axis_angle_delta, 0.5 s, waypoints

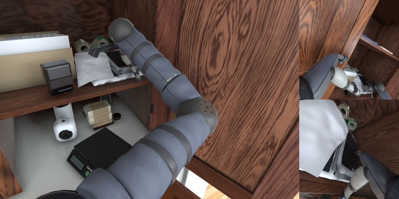R 553 -580 1244, 0 -42 -91, 96 -25 11, 96, tips 13 -31 114, 24 135 106, 4 140 114, -16 134 108, -34 118 91. L 386 -93 1550, 26 -92 -30, -94 -16 -31, 96, tips 15 12 123, 21 -106 124, 4 -106 125, -13 -107 122, -28 -104 102. Camera -53 -258 1547, 70 -47 -54, -52 -85 5

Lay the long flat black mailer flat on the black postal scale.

right position: -3.4 0.4 -0.1; rotation: 0.31 0.23 -0.92 0.9; thumb: 0.0 0.0 0.0; index: 0.4 -1.1 0.8; middle: 0.0 0.0 0.0; ring: 0.0 0.0 0.1; little: 0.0 0.0 0.0
left position: 0.0 0.0 0.0
